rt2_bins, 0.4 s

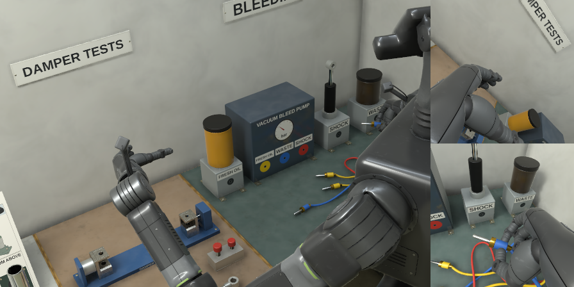R 306 -537 175, 43 21 -87, 47 -88 2, 2, tips 18 35 106, 18 59 107, 6 45 62, -10 43 56, -22 42 50. L 587 140 387, 14 -97 -17, -96 -18 21, 96, tips 15 12 123, 21 -106 124, 4 -106 125, -13 -107 122, -28 -104 102. Base. Camera -274 889 1124, 55 -63 -54, -79 -61 -8

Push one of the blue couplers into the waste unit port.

0 121 59 113 129 132 59 255 128 128 128 128 128 128 128 128 128 128 128 128 128 128 128 128 128 128 128 128 128 0 128 128 128 128 128 128 128 128 128 128 128 128 128 128 128 128 128 128
